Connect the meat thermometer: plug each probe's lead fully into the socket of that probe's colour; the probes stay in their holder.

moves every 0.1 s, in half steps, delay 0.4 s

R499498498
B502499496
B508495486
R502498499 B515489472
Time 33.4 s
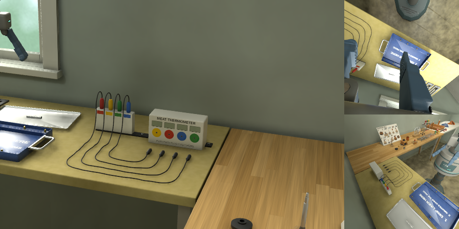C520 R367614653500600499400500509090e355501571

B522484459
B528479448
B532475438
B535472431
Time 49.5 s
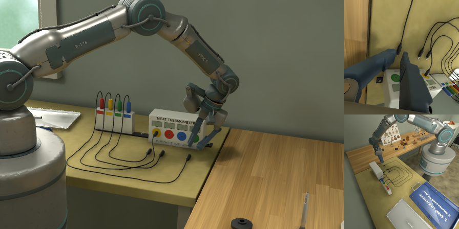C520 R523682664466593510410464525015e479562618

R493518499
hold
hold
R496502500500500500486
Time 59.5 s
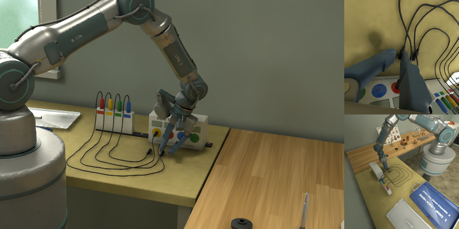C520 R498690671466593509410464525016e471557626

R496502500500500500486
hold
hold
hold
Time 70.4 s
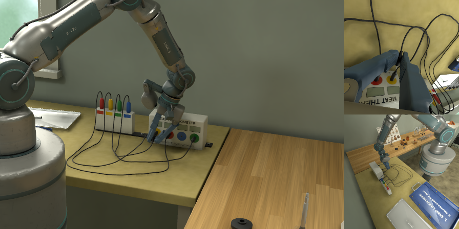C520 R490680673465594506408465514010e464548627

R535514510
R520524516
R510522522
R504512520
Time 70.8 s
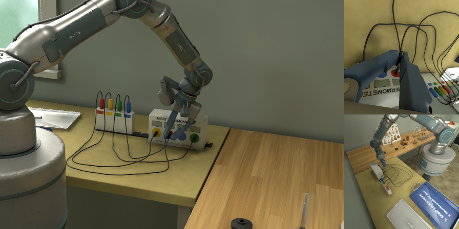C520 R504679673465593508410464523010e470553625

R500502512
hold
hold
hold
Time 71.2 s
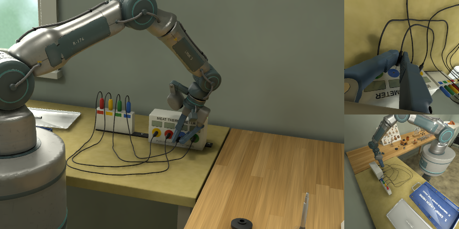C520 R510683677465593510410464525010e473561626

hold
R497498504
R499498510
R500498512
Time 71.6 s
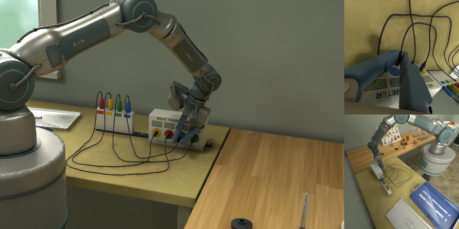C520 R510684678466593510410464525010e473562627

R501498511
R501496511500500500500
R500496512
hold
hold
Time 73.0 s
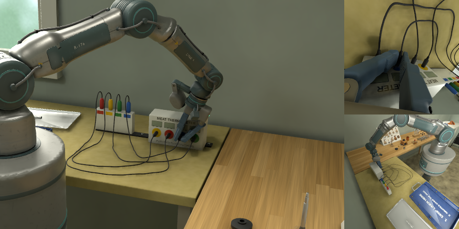C520 R512684683465593509410464525010e473567629

R500498504
R499498498
R497496495
R496496493
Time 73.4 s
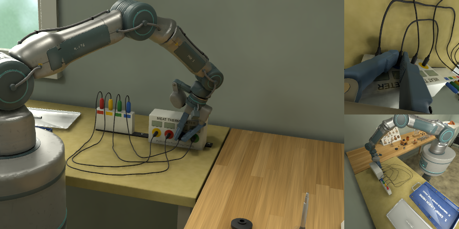C520 R512684684465593509410464525010e473569630

R496496493
hold
hold
R496496497
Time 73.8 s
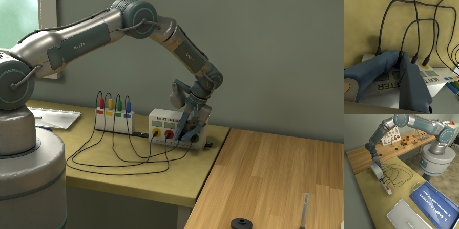C520 R512684684465593510410464525009e473567630

hold
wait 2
R498496497500500500512
hold
hold
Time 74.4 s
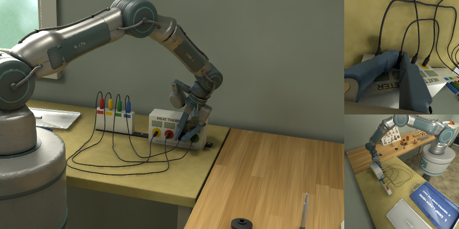C520 R512684684466593510410464525010e473567629

hold
hold
hold
hold
hold
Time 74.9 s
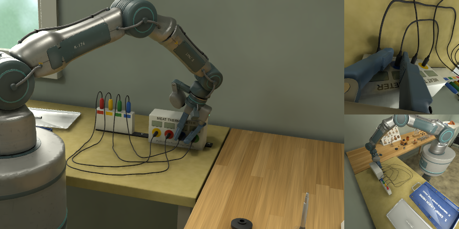C520 R512684684465593510410464525021e473567629

R502482495
R506464490
R503440485
R493428479
R471424468
R450428459500500500540
R439428456500500500540
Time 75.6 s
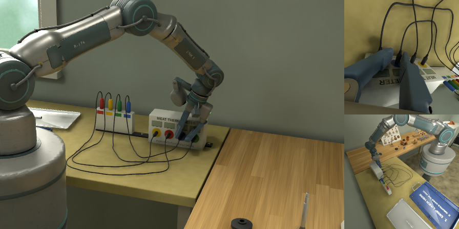C520 R513681683466593510410464525022e473564628

R439434456498500501540
R450446464498500501540
R463460475498500501524
R479478487
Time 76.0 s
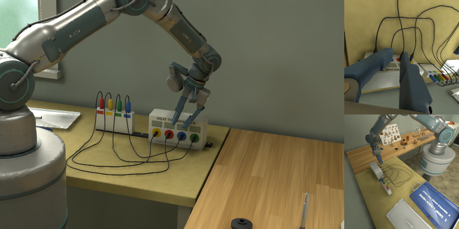C520 R508665676466593511410464525022e468548623

hold
hold
hold
hold
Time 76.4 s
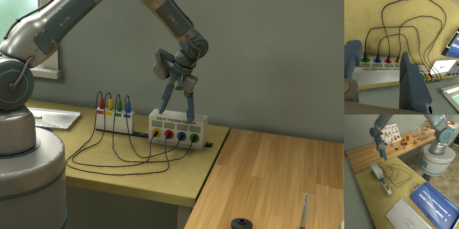C520 R497654669466594510410465526086e459533617

hold
hold
hold
hold
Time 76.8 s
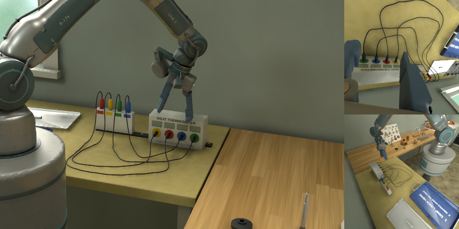C520 R496653668466593510410464526085e459532616

hold
hold
hold
hold
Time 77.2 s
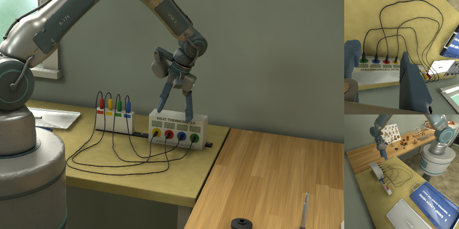C520 R496653668466593510410464526085e459532616

hold
hold
hold
hold
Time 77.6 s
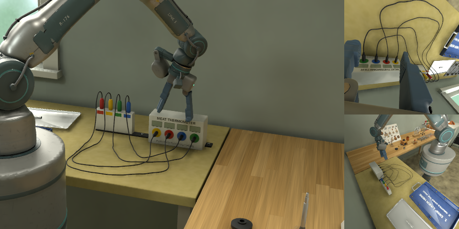C520 R496653668466593510410464526085e459532616

done
